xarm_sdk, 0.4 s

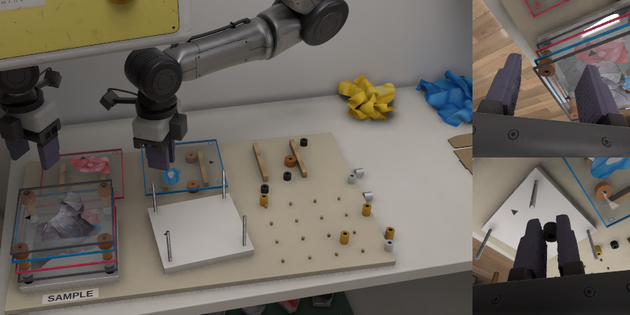R 111 -132 940, 0 0 -100, 80 -59 0, 14. L 163 77 965, -1 0 -100, -71 -71 1, 56. Base. Camera -801 46 1628, 76 -26 -60, -33 -94 0
right.set_servo_cartesian([110.5, -132.5, 940.2, 179.8, 0.1, 53.5])
right.set_gripper_position(127)
left.set_servo_cartesian([163.4, 76.7, 965.2, 179.7, 0.1, -44.9])
left.set_gripper_position(506)
base.move(0.0, 0.0, 0.0)

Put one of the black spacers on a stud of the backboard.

right.set_servo_cartesian([103.4, -110.6, 934.9, 180.2, 0.3, 52.6])
right.set_gripper_position(0)
left.set_servo_cartesian([163.4, 76.2, 965.0, 179.6, 0.1, -44.9])
